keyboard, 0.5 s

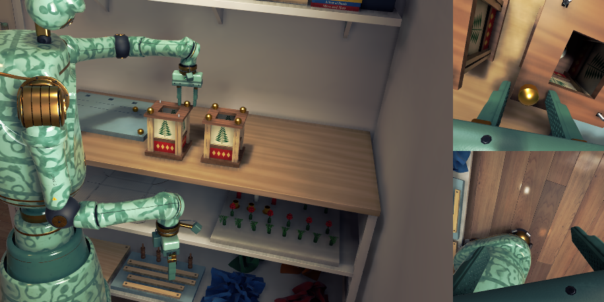R -121 945 1041, 0 100 0, 29 0 -96, 110. L -114 653 1622, 0 100 0, -100 0 7, 48. Base. Camera 1625, 3 47 88, 100 -6 0

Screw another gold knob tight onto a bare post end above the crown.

L> a19 r34 w20 q8
